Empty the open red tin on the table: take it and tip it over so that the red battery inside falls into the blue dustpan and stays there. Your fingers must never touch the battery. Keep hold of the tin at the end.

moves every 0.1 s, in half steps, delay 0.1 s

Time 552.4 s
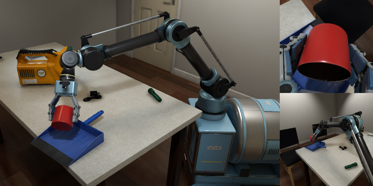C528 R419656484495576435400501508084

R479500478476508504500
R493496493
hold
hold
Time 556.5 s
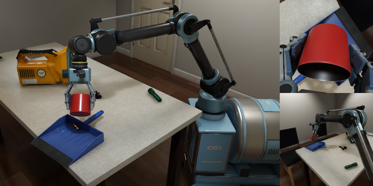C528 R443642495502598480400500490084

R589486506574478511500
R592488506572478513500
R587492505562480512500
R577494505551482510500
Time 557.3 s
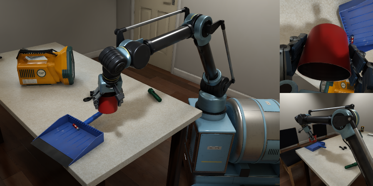C528 R468639497486589543405500469084

hold
hold
R503498500
hold
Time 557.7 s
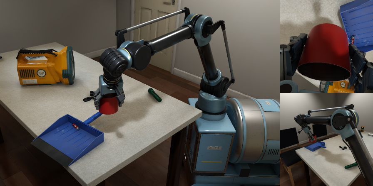C528 R468639497486589543405500469084

hold
R503498500
hold
R503498500
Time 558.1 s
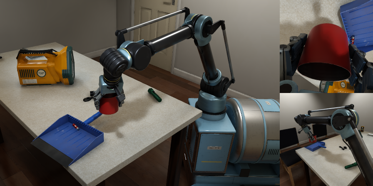C528 R468639497486589543405500469084

hold
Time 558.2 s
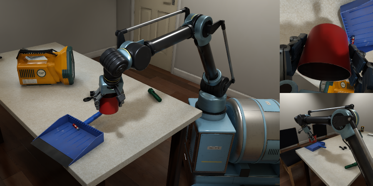C528 R468639497486589543405500469084

hold
hold
hold
hold
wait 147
done
